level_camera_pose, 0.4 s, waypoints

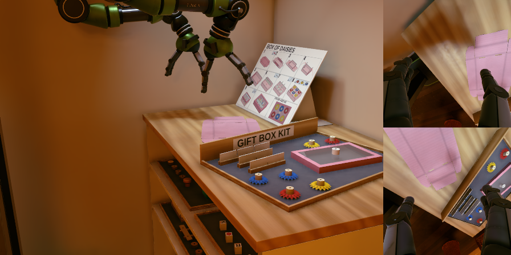R 99 224 1230, 20 98 -7, 91 -21 -35, 126, tips 0 -75 146, 12 74 147, -12 74 147. L -27 234 1520, -8 100 3, 93 9 -35, 126, tips 0 75 145, 12 -74 147, -12 -74 147. Base. Camera 413, -1 28 96, 100 3 0
R525556558520598493591479465126t500500500i500500500m500500500 L493558630492600503593509465126t500500500i500500500m500500500 B500500500

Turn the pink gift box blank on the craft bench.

R525580557 L493582630491600503593509465126
